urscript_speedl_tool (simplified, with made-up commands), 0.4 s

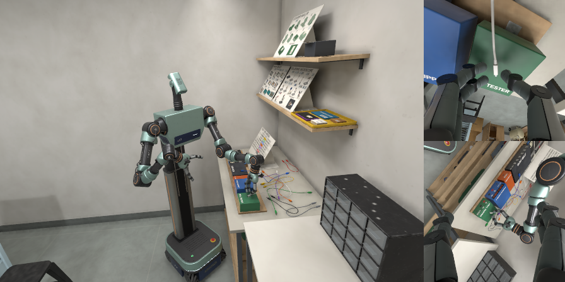R -149 634 1222, 54 70 47, 36 -69 63, 126, tips 0 -75 146, 12 74 147, -12 74 147. L 190 865 1267, -21 98 -3, 38 5 -92, 20, tips 0 19 146, 12 -20 148, -12 -16 147. Base. Camera 1800, -3 35 93, 100 8 0

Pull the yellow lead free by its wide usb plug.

right: speedl(in_tool([0.001, -0.001, -0.001, 0.00, 0.00, 0.00]), a=5)
right: rq_move(0)
right: set_thumb([0.000, 0.000, 0.000])
right: set_index([0.000, 0.000, 0.000])
right: set_middle([0.000, 0.000, 0.000])
left: speedl(in_tool([0.085, -0.026, -0.094, -0.06, -0.02, 0.14]), a=5)
left: rq_move(220)
left: set_thumb([0.000, -0.004, 0.000])
left: set_index([0.000, 0.008, -0.002])
left: set_middle([0.000, 0.000, 0.000])
set_base([0.000, 0.000, 0.000])
